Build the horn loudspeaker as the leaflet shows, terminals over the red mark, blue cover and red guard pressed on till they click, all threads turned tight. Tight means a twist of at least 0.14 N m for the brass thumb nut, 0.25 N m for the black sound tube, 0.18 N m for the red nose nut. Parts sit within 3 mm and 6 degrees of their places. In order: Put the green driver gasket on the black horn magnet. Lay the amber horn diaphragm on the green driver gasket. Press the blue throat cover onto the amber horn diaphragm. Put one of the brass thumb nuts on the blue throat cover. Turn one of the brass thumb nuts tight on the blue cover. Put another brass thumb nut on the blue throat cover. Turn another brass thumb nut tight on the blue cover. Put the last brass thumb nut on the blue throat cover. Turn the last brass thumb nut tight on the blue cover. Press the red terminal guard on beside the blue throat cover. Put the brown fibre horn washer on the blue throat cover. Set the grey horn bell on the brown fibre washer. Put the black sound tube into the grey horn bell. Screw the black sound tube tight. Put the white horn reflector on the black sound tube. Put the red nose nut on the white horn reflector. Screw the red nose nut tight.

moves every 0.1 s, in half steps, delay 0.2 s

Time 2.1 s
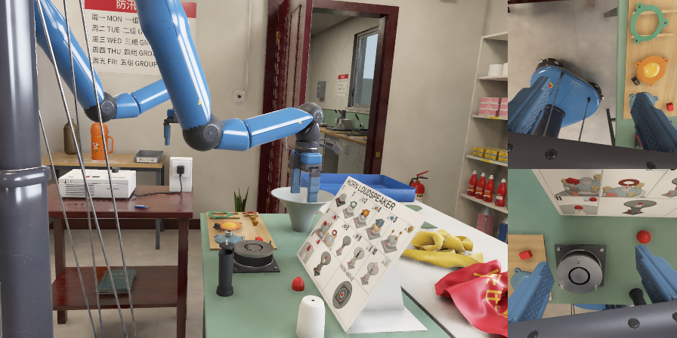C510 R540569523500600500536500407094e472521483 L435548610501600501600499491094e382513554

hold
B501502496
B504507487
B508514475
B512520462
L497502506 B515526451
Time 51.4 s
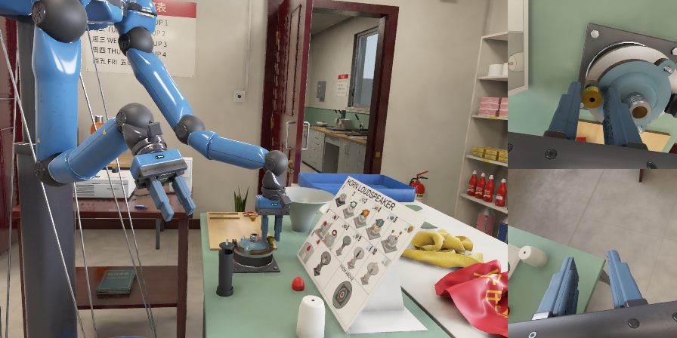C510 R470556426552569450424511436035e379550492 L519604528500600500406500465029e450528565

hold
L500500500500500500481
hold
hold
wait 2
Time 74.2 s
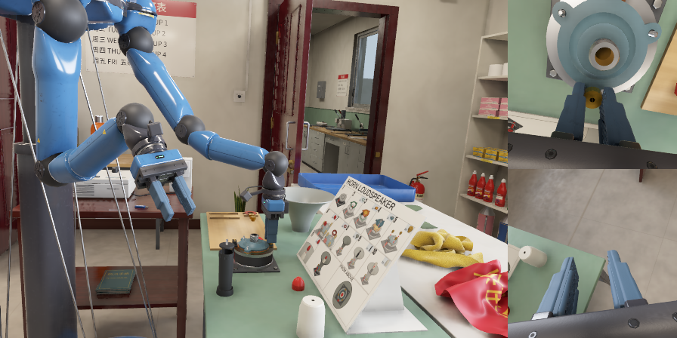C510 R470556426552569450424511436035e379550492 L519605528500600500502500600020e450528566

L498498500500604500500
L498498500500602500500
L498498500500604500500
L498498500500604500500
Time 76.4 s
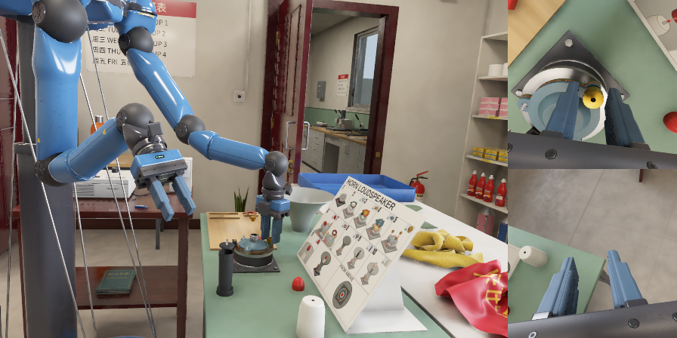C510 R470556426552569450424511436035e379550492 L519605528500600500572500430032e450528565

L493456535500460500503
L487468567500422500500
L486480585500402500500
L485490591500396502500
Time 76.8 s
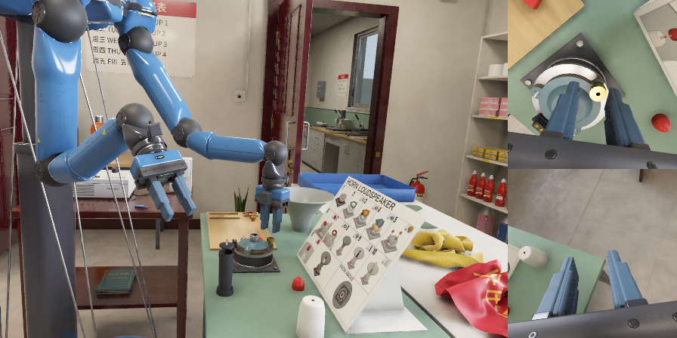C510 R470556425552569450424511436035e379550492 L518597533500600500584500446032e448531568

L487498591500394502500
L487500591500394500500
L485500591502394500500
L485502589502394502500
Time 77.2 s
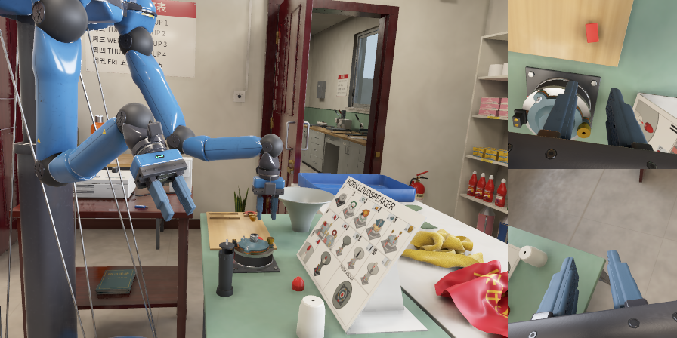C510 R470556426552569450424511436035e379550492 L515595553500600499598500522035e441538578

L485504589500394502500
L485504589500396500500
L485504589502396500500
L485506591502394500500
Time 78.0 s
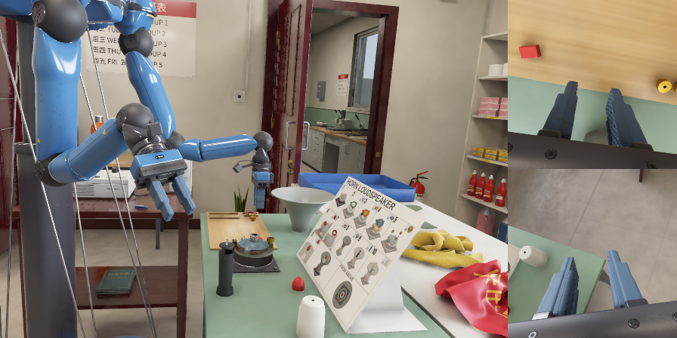C510 R470556426552569450424511436035e379550492 L509597592500600499474501597035e430545593

L485534589500396500500
L486542585500400500500
L489540569502418500500
L493534549502442500500
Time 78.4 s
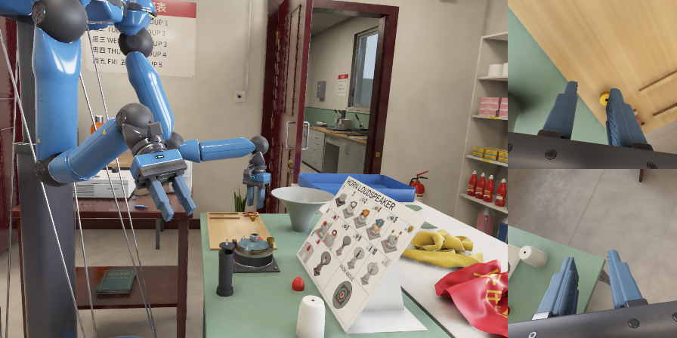C510 R470556426552569450424511436035e379550492 L506604612500600499413501549035e428546599

L497520524500470498500
hold
L498500500
hold
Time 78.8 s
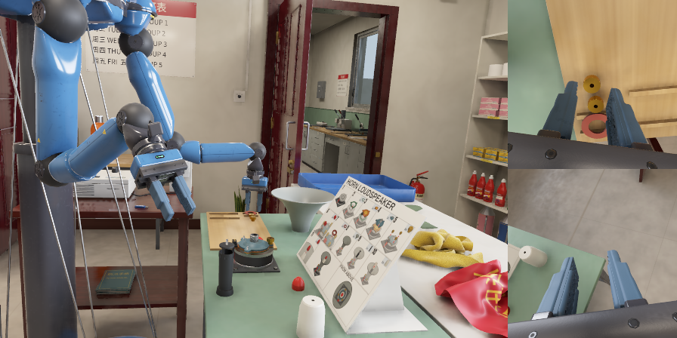C510 R470556426552569450424511436035e379550492 L505610621501600499401501514035e428545602

L500502500
L502516500502502502500
L502532500
L502536500
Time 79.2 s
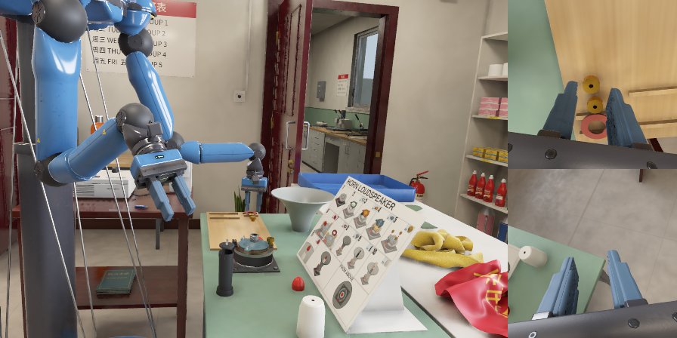C510 R470556426552569450424511436035e379550492 L505610621501600500401501514035e427545602

L500530500
L500516500
hold
L500500500
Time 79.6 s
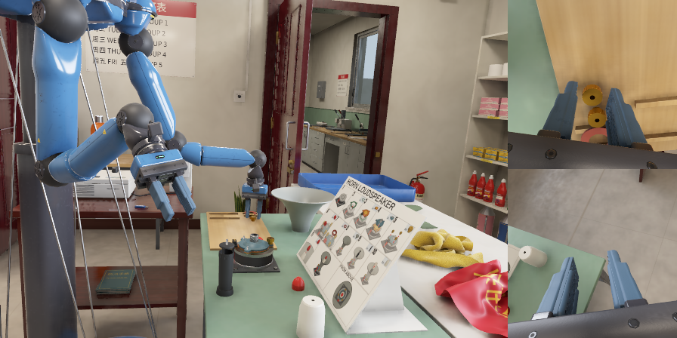C510 R470556426552569450424511436035e379550492 L505618621499600500401499515035e429545602

L498500500500500500475
hold
L500500500
hold
hold
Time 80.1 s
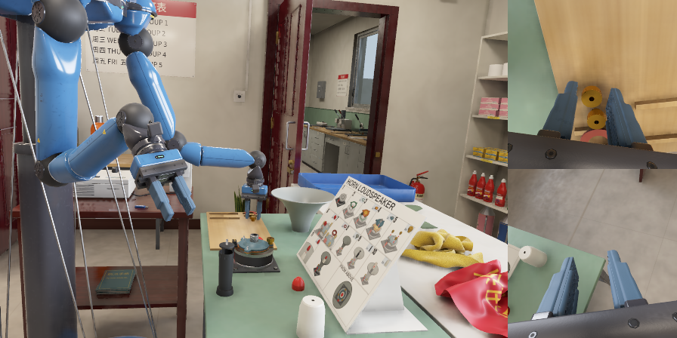C510 R470556426552569450424511436035e379550492 L505618621500600500401500515031e429545602

hold
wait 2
L500478500
L499458496
L498458469500490500500
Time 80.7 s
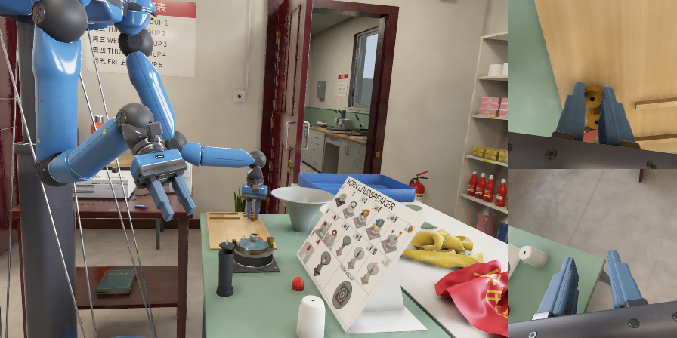C510 R470556426552569450424511436035e379550492 L505618621500600500401500515019e429545602

L496466436500478500500
L494474413500472500500
L492480403500468502500
L493484401500466502500
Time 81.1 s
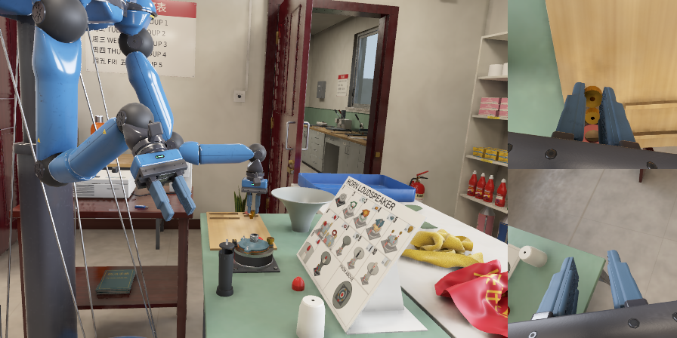C510 R470556426552569450424511436035e379550492 L505609612500600501400500504019e425546598

L495484401500466500500
L495484401498468500500
L495482401498468500500
L493482401498466500500
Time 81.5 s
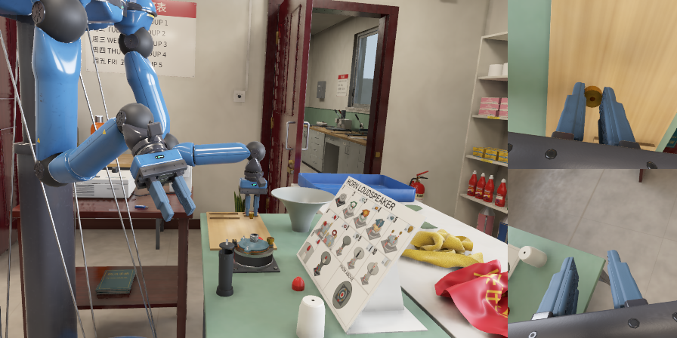C510 R470556426552569450424511436035e379550492 L503605592499600501402500482019e424547594

L493484399500466500500
L495484399500466500500
L495482399498466500500
L493482401498466500500
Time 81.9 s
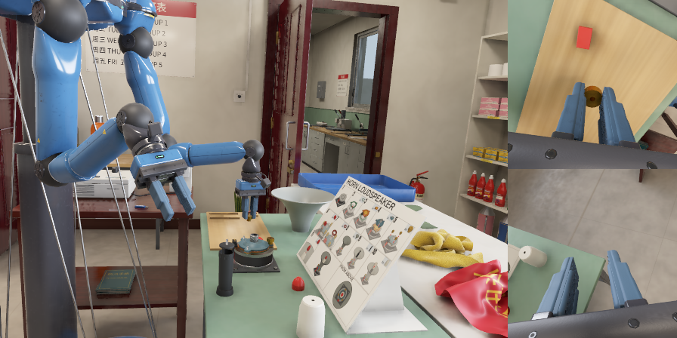C510 R470556426552569450424511436035e379550492 L501602570500600501409500458019e424547588

L493484401498468500500
L494484405498468500500
L494488415500472502500
L498506447500482500500
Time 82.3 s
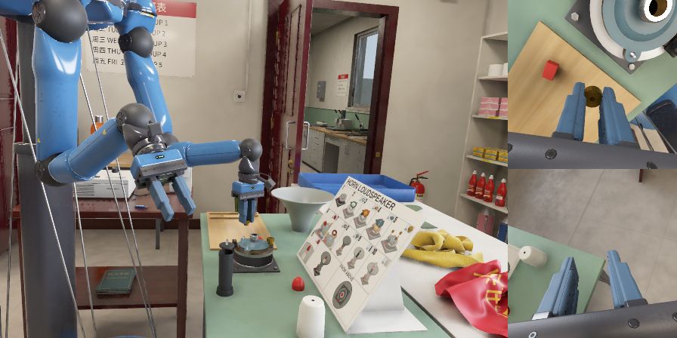C510 R470556426552569450424511436035e379550492 L500598548500600500423500436019e427545581

L498522477498492500500
L499520494
L500508500
L500502502500500500500
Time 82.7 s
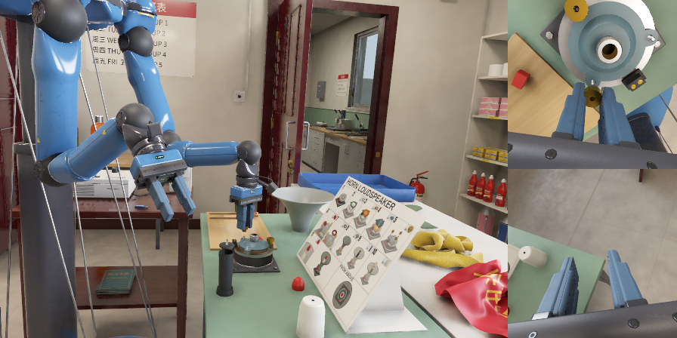C510 R470556425552569450424511436035e379550492 L499599536499600500433500426019e430543576

hold
hold
L500498500
L500500500
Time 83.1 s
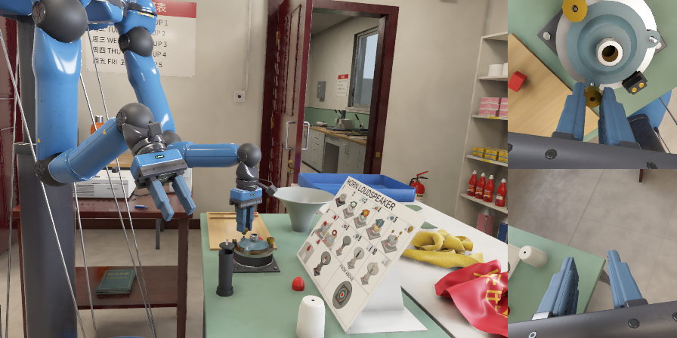C510 R470556426552569450424511436035e379550492 L499601536499600500433499426019e430543576

L500504500500500498500
L500510500500498498500
L500514500
L500514500
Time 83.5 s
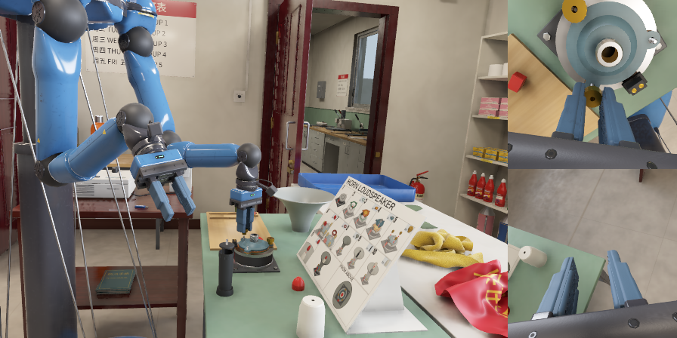C510 R470556426552569450424511436035e379550492 L499601536500600500433500426019e430543576

L500508500
hold
hold
L500500500500546500500
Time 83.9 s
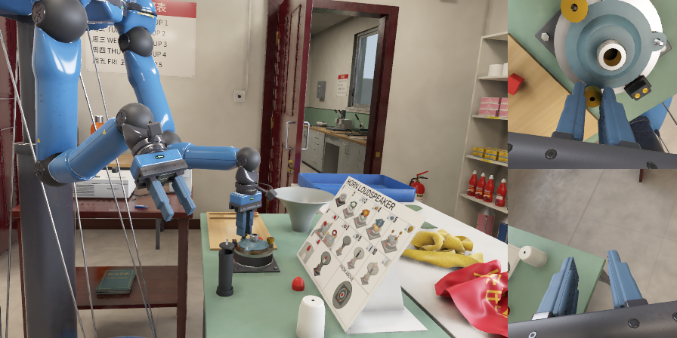C510 R470556426552569450424511436035e379550492 L499604536500600500434500425019e430543576

L500500498500594500500
L500500498500610500500
L500500498500610500500
L500500498500608500500
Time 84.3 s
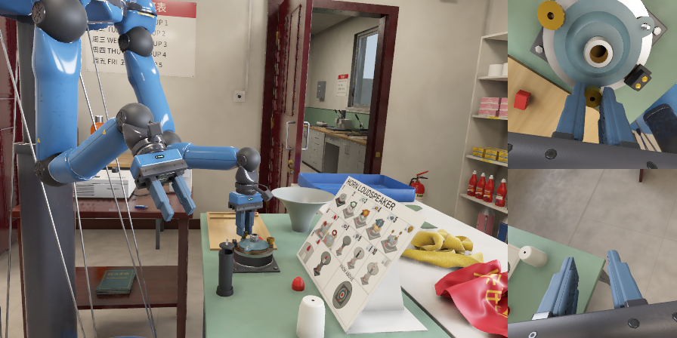C510 R470556426552569450424511436035e379550492 L499604536500600500412500452019e430543576

L500500498500610500500
L500500498500612500500
L498500498500610500500
L498500498500610500500
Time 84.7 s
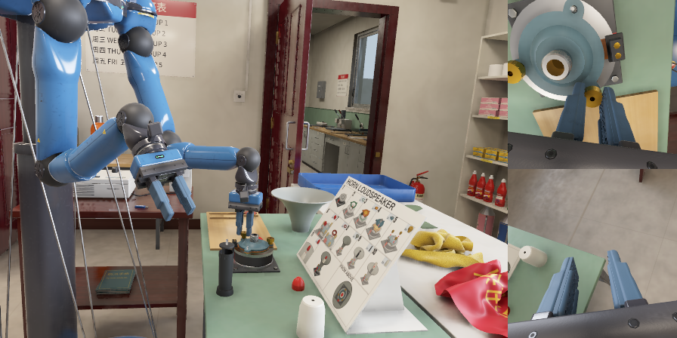C510 R470556426552569450424511436035e379550492 L499604536500600500406500533019e430543576

L498500498500610500500
L498500500500610500500
L498500500500610500500
L498500500500610500500
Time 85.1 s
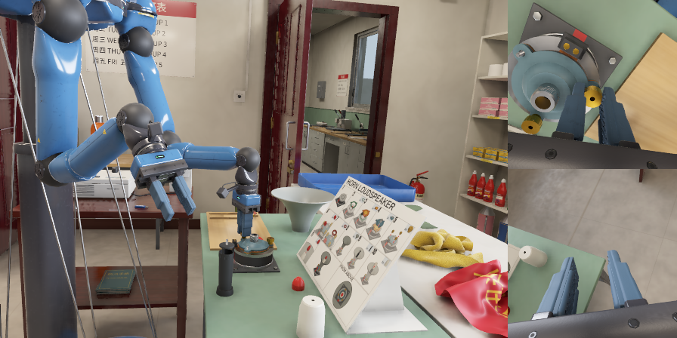C510 R470556426552569450424511436035e379550492 L499604536500600500461500592019e429543576

L498500500500610500500
L498500500500610500500
L498500500500610500500
L498500500500610500500
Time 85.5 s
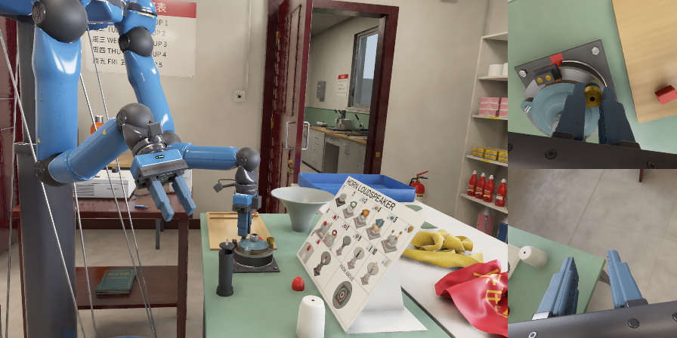C510 R470556426552569450424511436035e379550492 L499604536500600500551500586019e429543576

L498500500502610500500
L498500500502610500500
L498500500500610500500
L500500500500610500500
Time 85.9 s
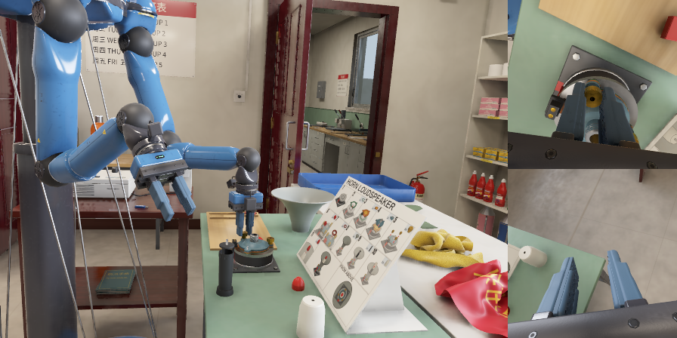C510 R470556426552569450424511436035e379550492 L499604536500600500595500530019e429543576

L500500500500612500500
L500500500500612500500
L500500500500610500500
L500500500500610500500
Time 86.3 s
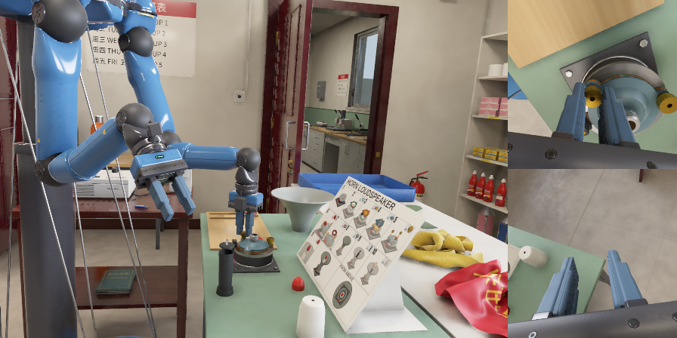C510 R470556426552569450424511436035e379550492 L499604536500600500586500448019e430543576

L500500500500610500500
L500500500500610500500
L500500500500602500510
L500500500500564500509
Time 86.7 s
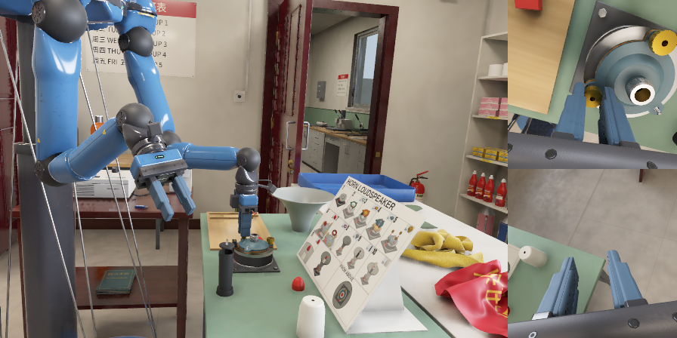C510 R470556426552569450424511436035e379550492 L499604536500600500519500402019e430543576

hold
hold
hold
L500500500
